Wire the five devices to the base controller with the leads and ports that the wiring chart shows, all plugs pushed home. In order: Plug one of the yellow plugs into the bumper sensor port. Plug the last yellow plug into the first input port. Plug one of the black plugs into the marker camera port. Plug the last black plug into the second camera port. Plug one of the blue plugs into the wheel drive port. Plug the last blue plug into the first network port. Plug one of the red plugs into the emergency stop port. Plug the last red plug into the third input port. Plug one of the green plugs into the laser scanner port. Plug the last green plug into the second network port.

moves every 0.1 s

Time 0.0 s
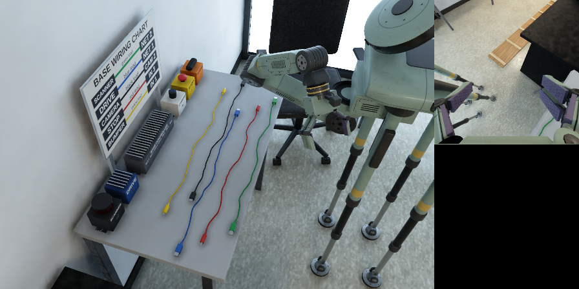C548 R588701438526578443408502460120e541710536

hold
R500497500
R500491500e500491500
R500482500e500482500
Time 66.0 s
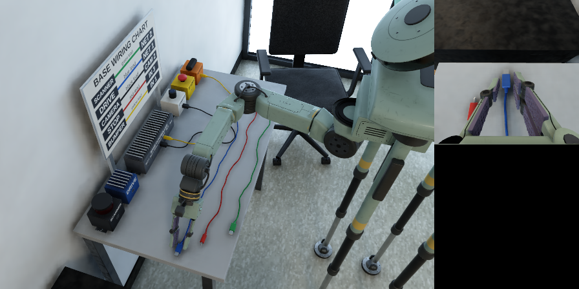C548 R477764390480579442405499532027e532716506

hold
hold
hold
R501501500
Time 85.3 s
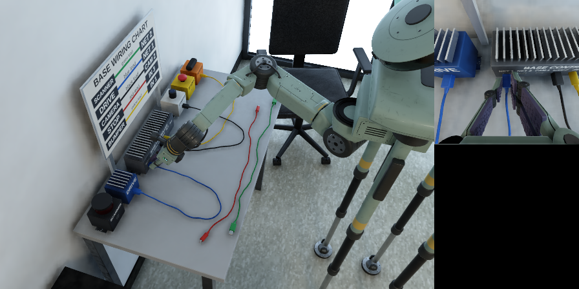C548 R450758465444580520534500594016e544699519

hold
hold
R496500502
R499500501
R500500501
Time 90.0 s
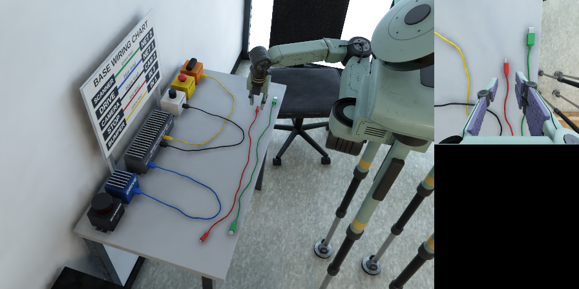C548 R547754542505598517595500469034e633696544

R500503501
R500501501
hold
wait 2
R501504501499500500490
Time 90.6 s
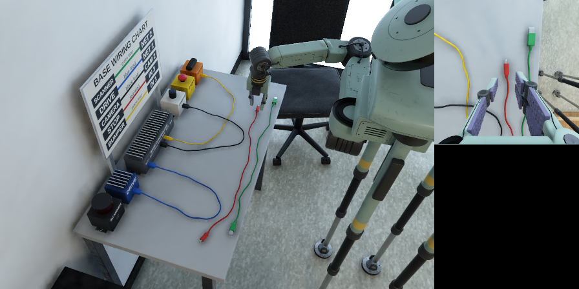C548 R547754542505598517595500469034e633697544

R501509503499499500500
R501516506
R501519506500498500500
R502520505500498500500
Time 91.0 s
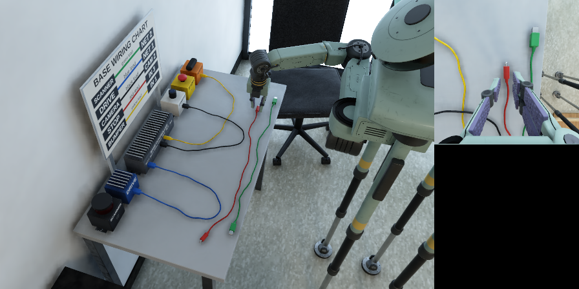C548 R547760544505599516596500471024e634700544

R501517504500498500500
R501512503
R500508501
R500504500
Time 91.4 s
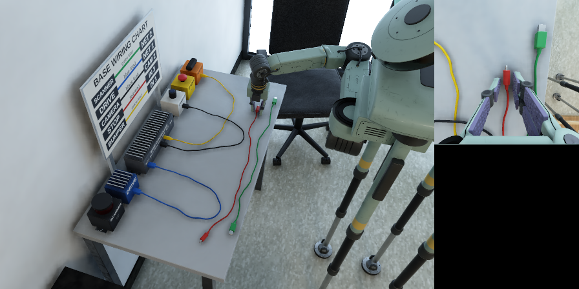C548 R548766545505599516596500472024e635702544

hold
R500502500500500500476
hold
hold
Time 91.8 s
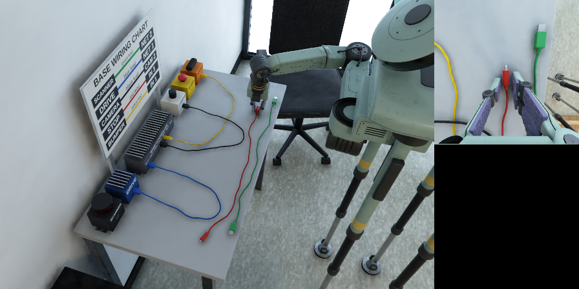C548 R548766545505599516596499472018e635702544

hold
R499501500
hold
hold
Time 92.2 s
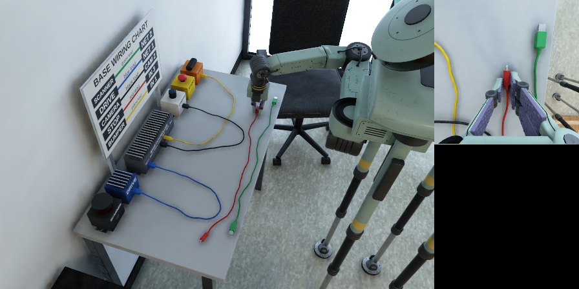C548 R548766545505599516596499472013e635702544

hold
hold
hold
R499496500
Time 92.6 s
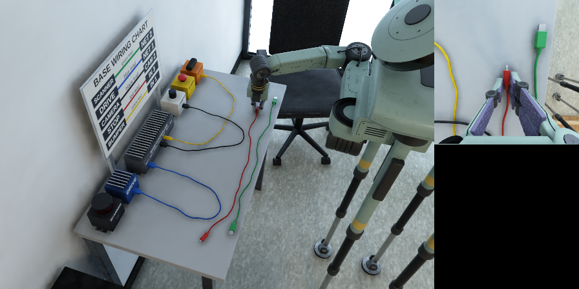C548 R548766545505599516596499472013e635702544

R499491500
R496488502503497499500
R491488505507494498500
R486489507511491498500
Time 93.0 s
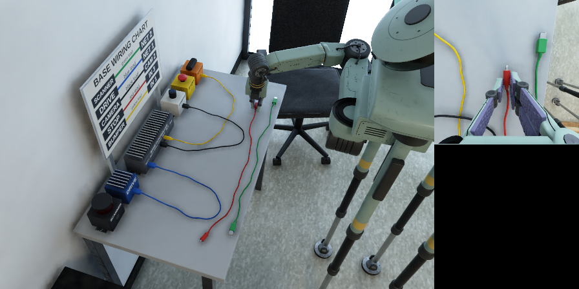C548 R545761546506597523597500478013e632699544

R483489508513489498500
R482490510515487498500
R481492510514486499500
R481494510513485500500
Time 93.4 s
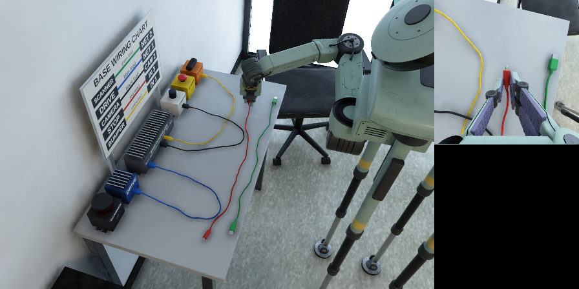C548 R538757550502591542600500496013e625693545

R480495510512485500500
R480497510512485501500
R479498510511484502500
R479498511509483502500
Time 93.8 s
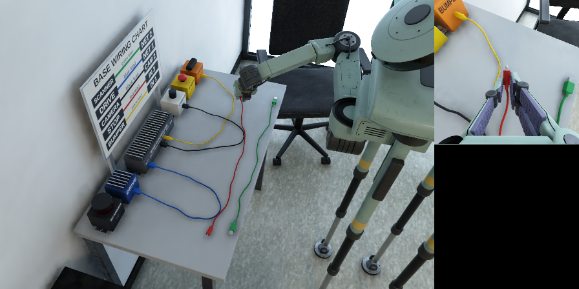C548 R529756555490583555598500519013e622691545

R479498510507482502500
R480499510506481502500
R480500510504481502500
R480500510502481502500
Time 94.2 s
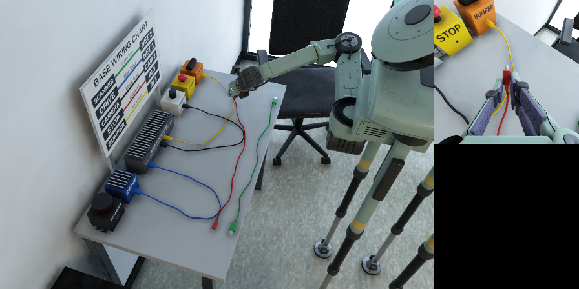C548 R521756559474578556590499543013e624692545

R479500509500481501500
R479500509499480500500
R479500508498480499500
R480501508498481499500
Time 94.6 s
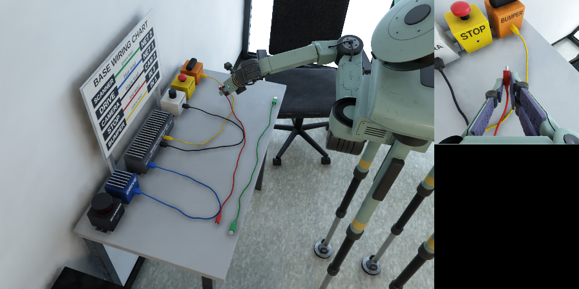C548 R513756562461579547577500564013e626695545

R480501508498481499500
R479501508498481498500
R479500508498481498500
R481501506498481498500
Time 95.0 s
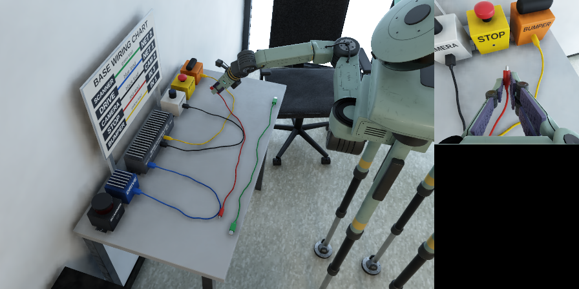C548 R503757566452582531554500584013e624698546

R484501505499481499500
R487501504500484500500
R489501503500486500500
R492500502500491500500
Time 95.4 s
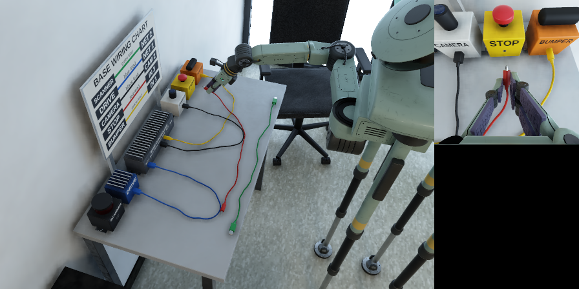C548 R498757567447583519534500594013e621703547

R495500501500495500500
hold
hold
hold
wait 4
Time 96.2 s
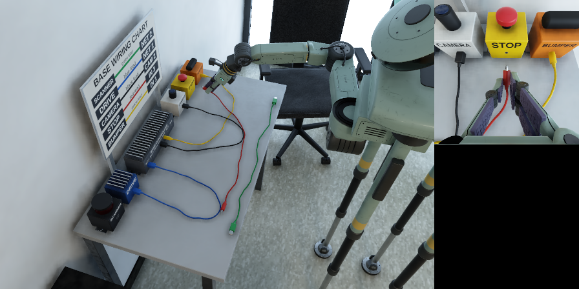C548 R497757567447583517531500595013e620704548

R496502502498500495500
R492504503497499489500
R487505504495499484500
R486505504495499483500
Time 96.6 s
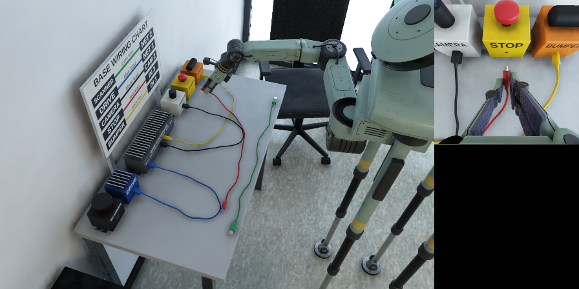C548 R495759568458590513530500595013e610702548

R486503504495500483500
R486503504496500484500
R486503504497500487500
R488502504498499491500
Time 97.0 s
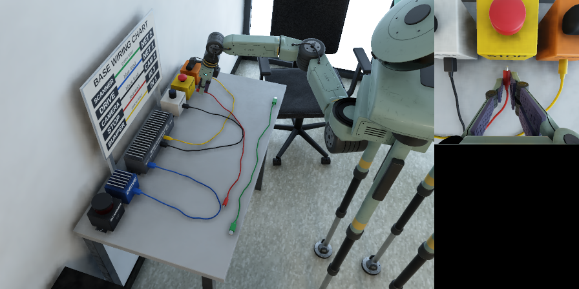C548 R489760570479597506530500595013e590700546

R492500503
R494500502500500499500
R495500501
R496500501
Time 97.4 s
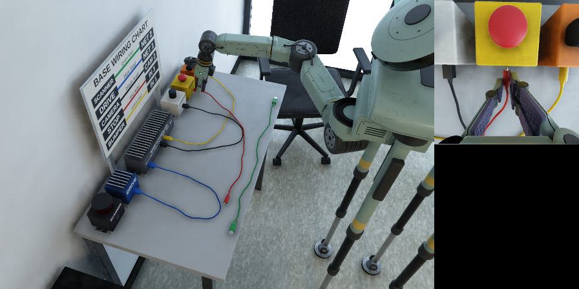C548 R486760571483598505530500596013e584700544

R496499501
R496500501
R496500501
hold
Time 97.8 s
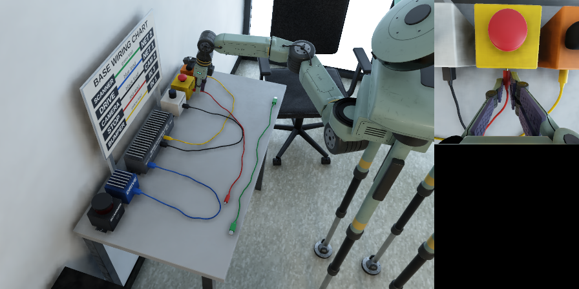C548 R485760571483598505530500596013e583700544

hold
hold
R496500501
R494500502
R492500502
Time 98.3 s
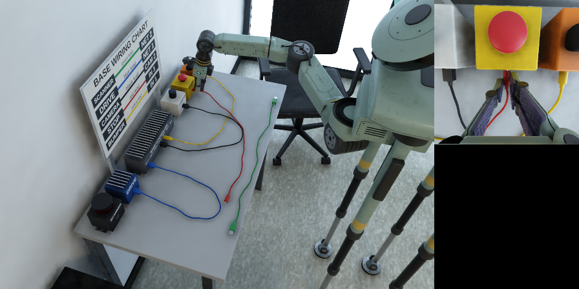C548 R485760571484599505529500596013e582701543

R491500503
R490500503
R492500502
R492500502
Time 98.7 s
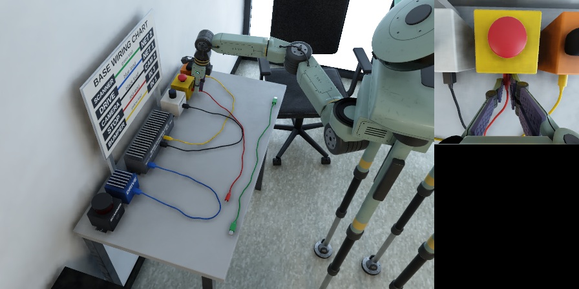C548 R484760572485599505530500596013e580701543

hold
R495500501
R498500501
R500500500
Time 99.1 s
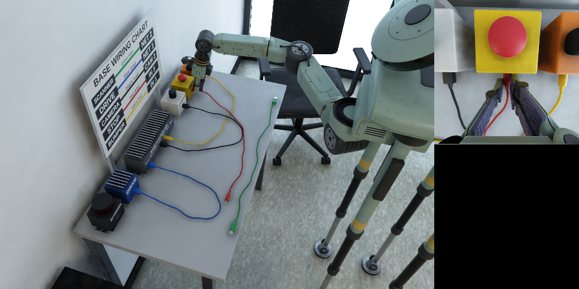C548 R484760572483598505530500596013e581701543

R500500500
R500499499
hold
hold
R500499500500500500510
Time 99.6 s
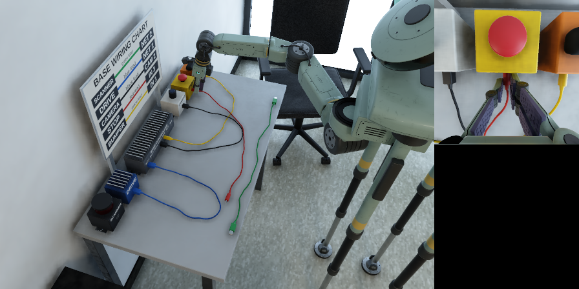C548 R484760572483598506530500595013e582701543

R500499500500500500508
R501500500
hold
hold
R500500500
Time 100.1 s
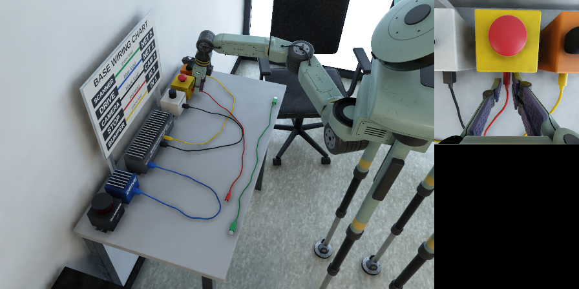C548 R484760571483598506530500595021e582700543

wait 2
R502492499
R505483498500499501513
R511475495501497503500
R515473489501493506500
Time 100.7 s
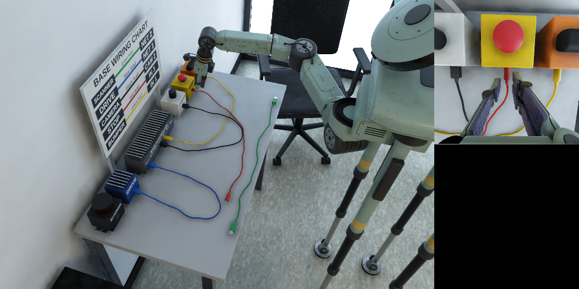C548 R486754570481598506528500596025e586698544

R518475476502490510500
R518481462502487512500
R516488453502486513500
R513494450501485513500
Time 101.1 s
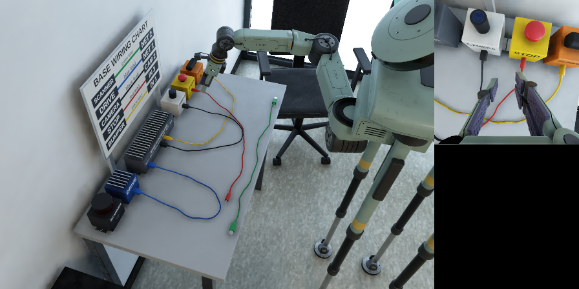C548 R493746557464593505512499599034e605694546

R511498449499485512500
R511499447498484512500
R511500447498483511500
R510500447498483510500
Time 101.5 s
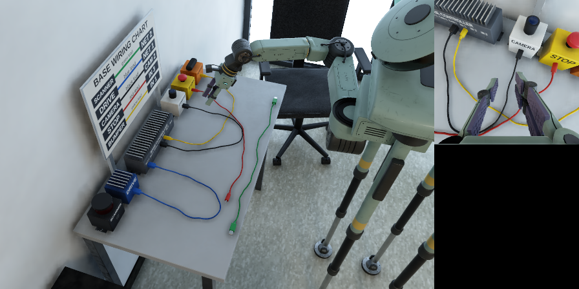C548 R498745536449586495490499599034e619700547

R510500447497482509500
R511500446497482508500
R511500448497481506500
R511500447498480503500
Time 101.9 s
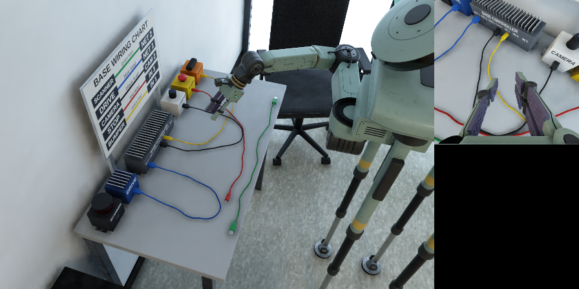C548 R502745514443579480466499594034e625707547

R511501447499480501500
R511500447500480499500
R512500448501481496500
R512501448503481494500
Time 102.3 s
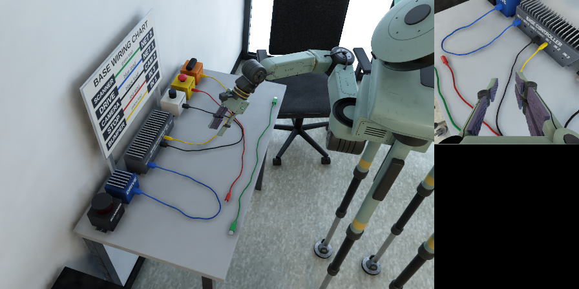C548 R507745493451580465441500581034e620709548

R512501448505482493500
R512500448507483493500
R513500449508484493500
R513501450508484493500
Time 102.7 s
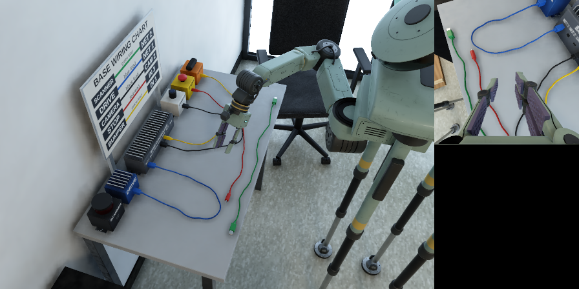C548 R512745471468587463423499564034e604701548

R512503449509484493500
R511505450510485493500
R509508455512486493500
R507511462512486494500
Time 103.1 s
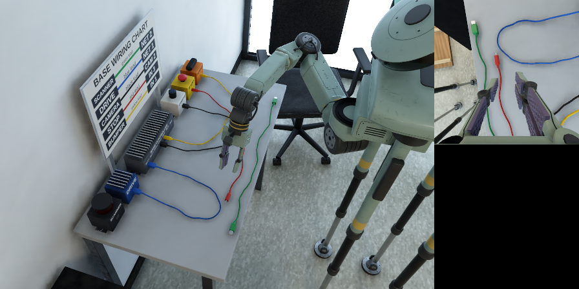C548 R517747451485595472411500546034e581690540

R504513473510488495500
R502515481508490496500e463500481
R500513489506494498500e474510490
R499510494503497499500e483514495
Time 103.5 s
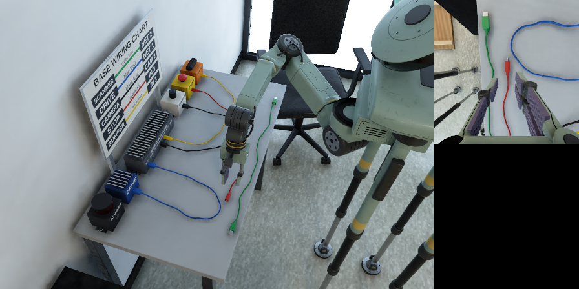C548 R518752443494598482406500534034e565688532

R499506498
R499503499
hold
hold
